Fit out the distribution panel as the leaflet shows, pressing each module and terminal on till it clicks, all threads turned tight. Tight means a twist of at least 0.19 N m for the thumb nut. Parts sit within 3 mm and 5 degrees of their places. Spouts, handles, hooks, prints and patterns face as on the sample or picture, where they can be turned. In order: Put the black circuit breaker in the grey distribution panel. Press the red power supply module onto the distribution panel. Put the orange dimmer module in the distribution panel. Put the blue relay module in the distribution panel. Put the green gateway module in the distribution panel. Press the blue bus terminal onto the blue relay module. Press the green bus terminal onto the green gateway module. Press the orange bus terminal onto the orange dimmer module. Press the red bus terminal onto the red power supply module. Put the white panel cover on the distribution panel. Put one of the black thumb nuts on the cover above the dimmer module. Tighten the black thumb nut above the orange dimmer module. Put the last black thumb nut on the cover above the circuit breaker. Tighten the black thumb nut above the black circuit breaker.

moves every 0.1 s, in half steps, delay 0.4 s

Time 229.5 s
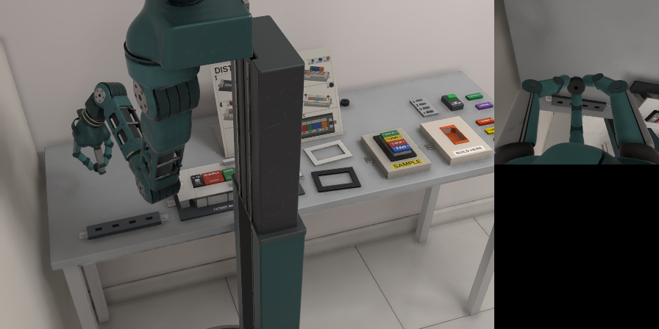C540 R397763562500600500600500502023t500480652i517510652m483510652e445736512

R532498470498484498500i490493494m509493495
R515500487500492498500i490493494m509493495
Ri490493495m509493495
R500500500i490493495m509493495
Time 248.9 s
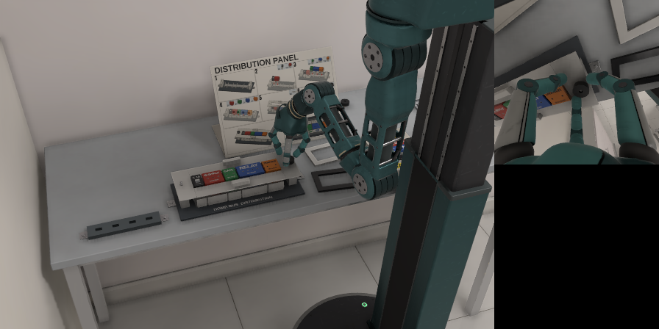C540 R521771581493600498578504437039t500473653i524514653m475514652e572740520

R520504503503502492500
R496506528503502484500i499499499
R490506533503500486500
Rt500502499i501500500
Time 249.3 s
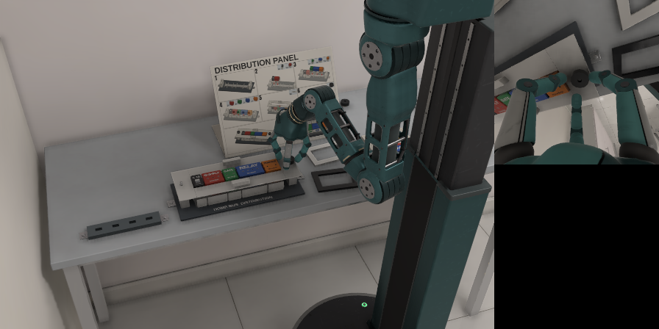C540 R525771576492600498578505438039t500471653i525514653m477513652e576739514

hold
Rt500500499
Rt500499500
hold
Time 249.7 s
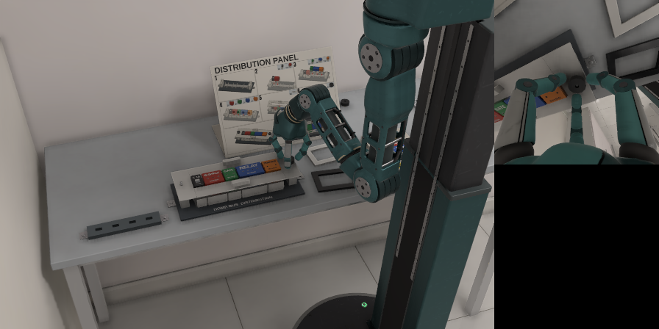C540 R525772580500600500578500438038t500472653i523513652m477513652e573740518

hold
hold
R500500500
hold
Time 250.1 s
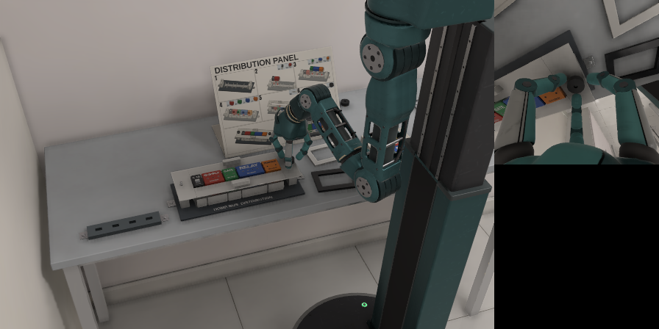C540 R525771579500600500578500438038t500472652i524514652m477513652e573740518

hold
hold
R522502498497500508500
R540502499495500514500
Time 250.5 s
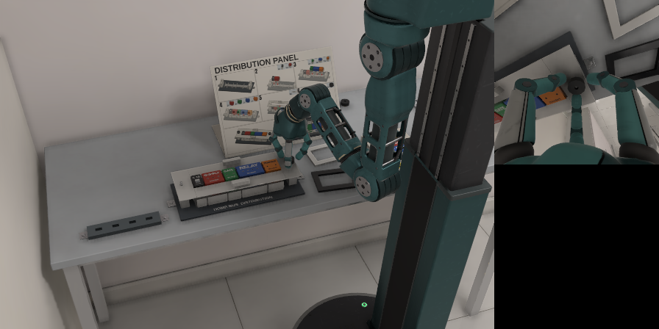C540 R525771580500600500578500438038t500472652i524514652m477513652e573740518

R529500514495502512500
R500498532
R470496530t500504499
R451496518t500501500
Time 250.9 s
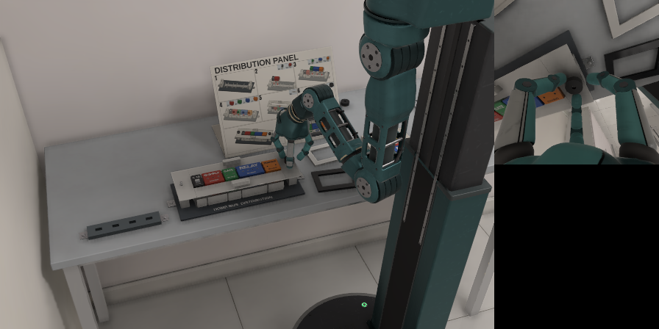C540 R528772579495600498578503438040t500469653i524514652m477513652e574740515

R444492496
R452496477m507496498
R479498457m506496498
R508500451m502499499
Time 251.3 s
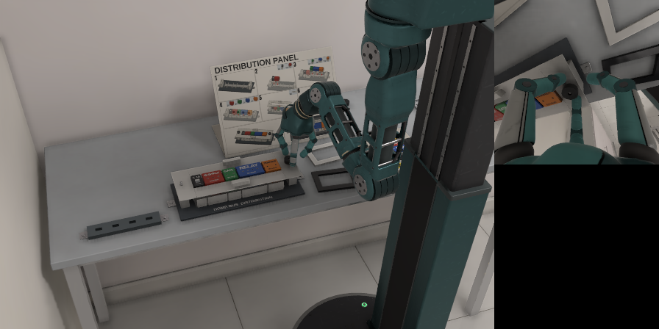C540 R526771583493600496578503437043t500473652i524514652m470517654e571740521

R535504453498500502500i493496499
R548504468i490494498m499500500
R546504503
R534508532i498499500
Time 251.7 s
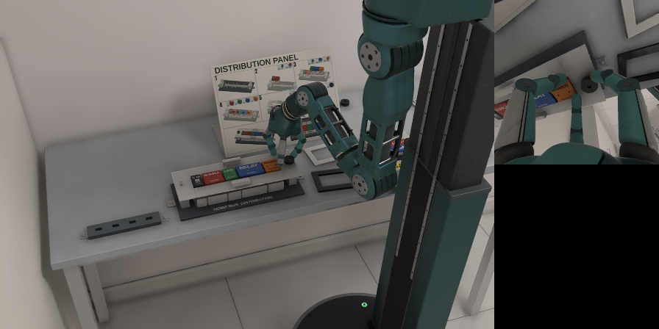C540 R521770579493600498578504437044t500472652i532519654m477513652e573740518

R520508553t500506498i501500500
R506506560t500509498
R481498544t500508498
R459492517t500502500
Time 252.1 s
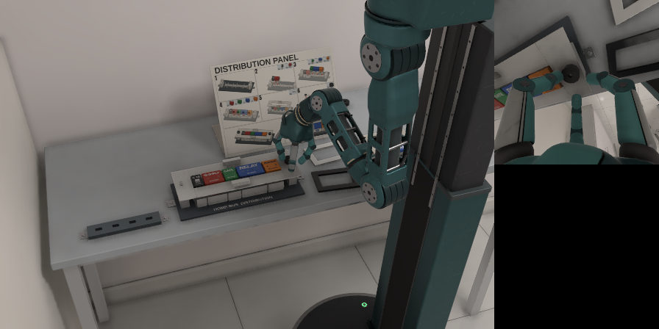C540 R527771576491600498578506438042t500465654i523513652m476514652e575739513

R445492492t500499500m507496499
R448496474t500498501m510494498
R477500460m508495498
R509500453m502499500
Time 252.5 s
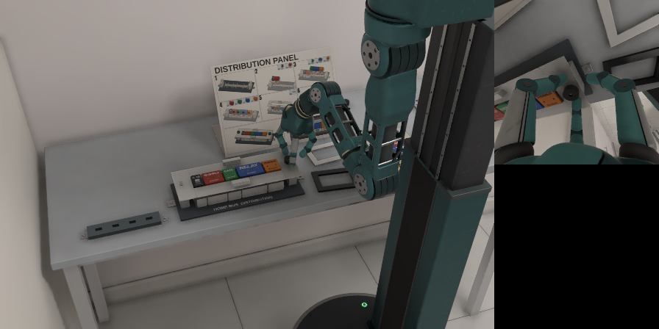C540 R526771584492600496578504438043t500474652i524514652m468518654e571740521

R537502455i493496498m499500500
R548502468i490494498
R544504501
R534510530i498499500
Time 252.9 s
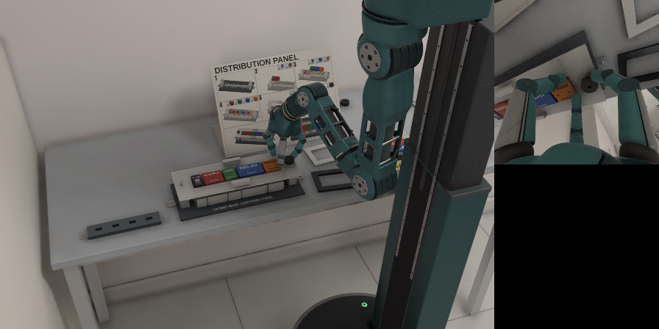C540 R521770579493600499578505437043t500472653i532518654m478513652e573740518

R520510551t500507498i501500500
R506506560t500509497
R481496544t500508497
R459492517t500501500
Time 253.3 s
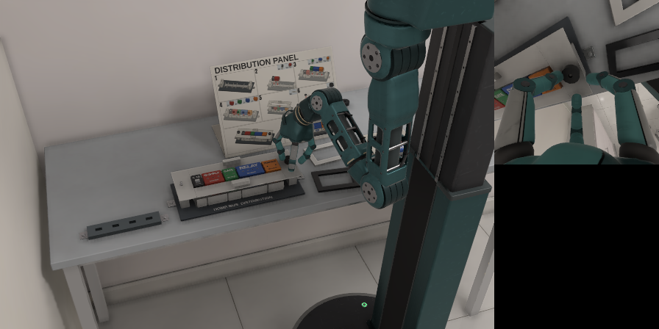C540 R527771576491600498578506438042t500465654i522513652m476514652e575739513

R445492490t500499501
R448494474t500498501m510494497
R477498460m508495498
R509500453m502499500
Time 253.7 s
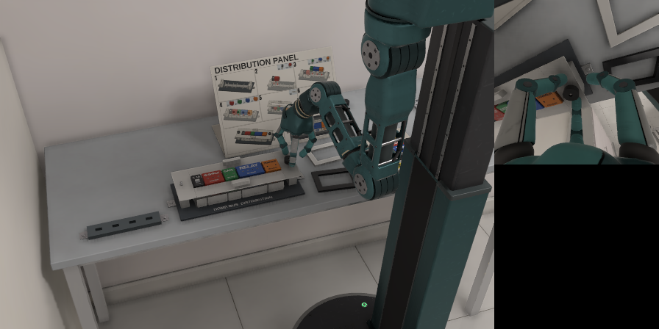C540 R527771584493600496578504438043t500475651i524514652m468518654e571740521

R535504455
R548504468i490494498m498501501
R544504501
R534508532i498499500
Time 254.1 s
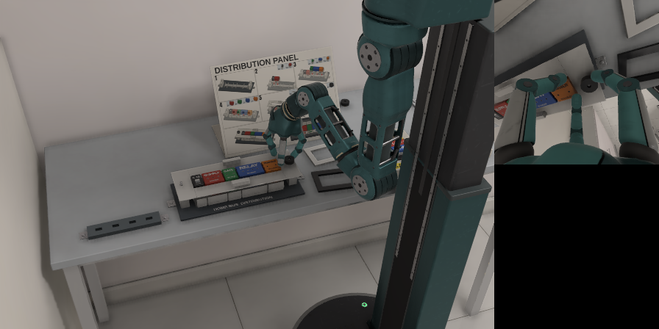C540 R521770579493600499578505437043t500473652i532518654m478513652e573740518

R520510553t500507498i501500500
R508506556500502496500t500509498
R488496521501502492500t500508498
R473492484505498484500t500501500
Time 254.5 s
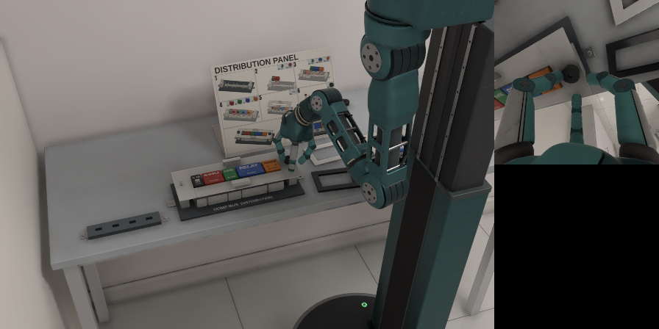C540 R527771576491600498578506438042t500465654i522513652m476514653e575739513

R472492474507476487500t500499500m504498498
R483496485504452494500
R496500498500440500500
R502500504498438502500t500499500
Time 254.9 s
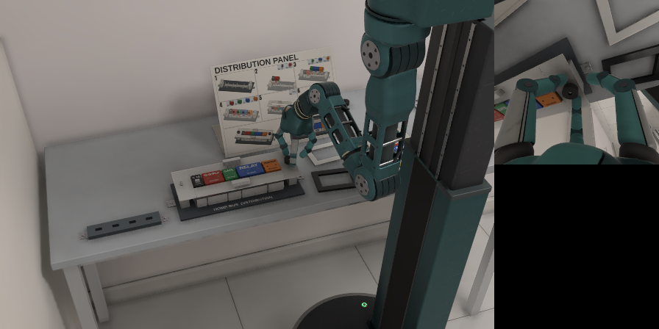C540 R527771581497600498578501438038t500475652i524514652m474515653e573740519

R504500502500438502500
R502500500500438500500
R498500498500438500500
R496500500500440500500
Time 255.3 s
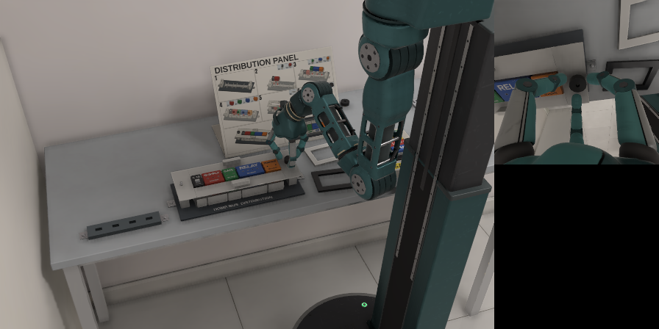C540 R525771579500600500596500471038t500473652i524514652m477513652e571740522

R498504500500462500500
R502506502t500502500i498499500m501499500
Rt500507500i493496500m506497500
Rt500511500i491495500m509495500
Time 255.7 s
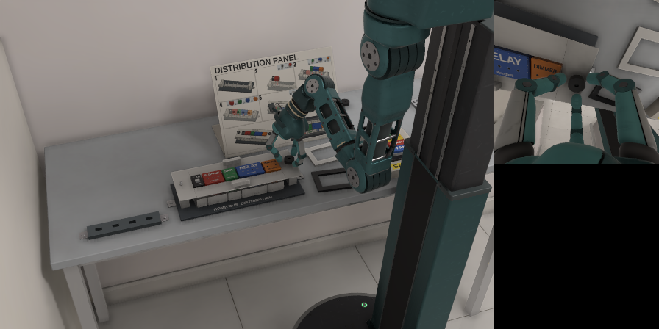C540 R524771579500600500599500515038t500472652i524514652m477513652e568740527

R500502498t500504499i494497498m505497499
Rt500509496i487493493m512493494
R500502500t500516491i479488486m519489487
Rt500517491i478487486m520488487
